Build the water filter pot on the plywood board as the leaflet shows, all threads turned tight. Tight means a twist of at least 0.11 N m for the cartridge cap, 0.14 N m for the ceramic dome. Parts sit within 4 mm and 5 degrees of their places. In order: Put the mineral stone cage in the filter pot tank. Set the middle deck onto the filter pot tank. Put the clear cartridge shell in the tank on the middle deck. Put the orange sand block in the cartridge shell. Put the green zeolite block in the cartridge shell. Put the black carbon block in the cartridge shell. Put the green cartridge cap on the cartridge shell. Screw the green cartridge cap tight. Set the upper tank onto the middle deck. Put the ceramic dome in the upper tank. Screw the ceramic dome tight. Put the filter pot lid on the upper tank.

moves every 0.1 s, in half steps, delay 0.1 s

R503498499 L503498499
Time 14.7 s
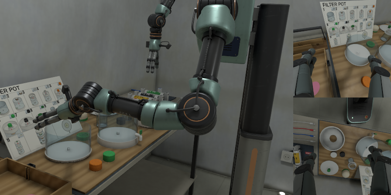C516 R513567627500600499474499403126t500425646i512574647m488574647e555442642 L428594493443555561574502567126t500575645i512426647m488426647e538563432

hold
R500498496497502501500
R498498492493502503500
R494498487489504507500
R491498480485508509500
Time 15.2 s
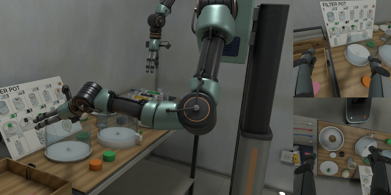C516 R512567626499600497473497404126t500425646i512574647m488574647e555442643 L429594493443555561574502567126t500575645i512426647m488426647e538563432

R487496476481510512500
R483494471478512512500
R476490466473514517500
R470486465471516520500
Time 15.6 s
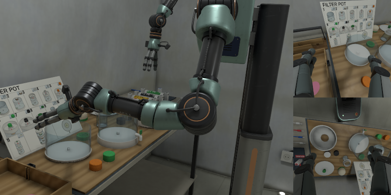C516 R509566621491599485468483407126t500425646i512574647m488574647e559445647 L429594493443555561574502567126t500575645i512426647m488426647e538563432

R463480465469518523500
R459474468466520524500
R454466472464524527500
R449460476463528529500
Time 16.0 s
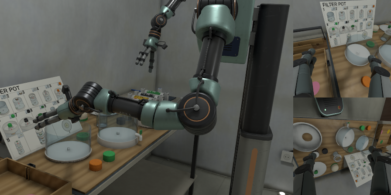C516 R501562614473591467461459418126t500425646i512574647m488574647e566450654 L429594493443555561574502567126t500575645i512426647m488426647e538563432

R445454483462532531500
R442450495464534532500
R442448507464536532500
R445448520464540532500e555576534
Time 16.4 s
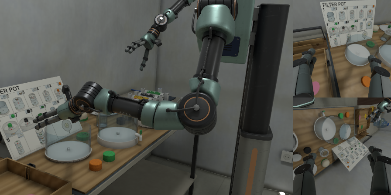C516 R488553610447572455457432441126t500425646i512574647m488574647e576461661 L429594493443555561574502567126t500575645i512426647m488426647e538563432

R449448534465544530500e552580530
R455452547466548528500
R461464556466550521500
R468470563465552518500
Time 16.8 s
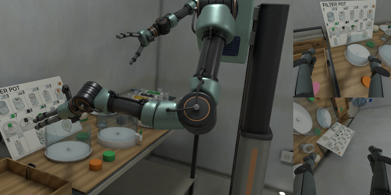C516 R476543617421547460461412472126t500425646i512574647m488574647e586476667 L429594493443555561574502567126t500575645i512426647m488426647e538562432

R478482566467550512500e545596507
R489496568467552508500e547608500
R498514564467550501500e539606494
R507526558467546496500e529600487
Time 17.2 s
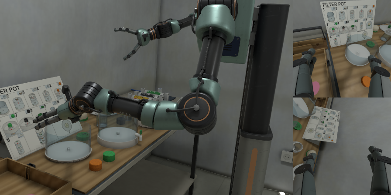C516 R470539631407532482466406508126t500425646i512574647m488574647e596495669 L429594493443555561574502567126t500575645i512426647m488426647e538563432

R511540547466542491500
R516550535464538485500
R519558526462534481500
R521564523463534477500
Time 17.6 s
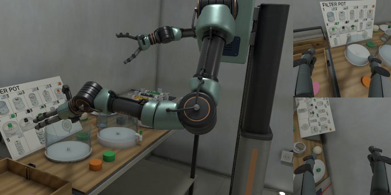C516 R472547642407536503468414541126t500425646i512574647m488574647e602516664 L429594493443555561574502567126t500575645i512426647m488426647e538562432

R525570520456538473500
R527574514453538469500
R526572507454534467500
R527568498454532467500
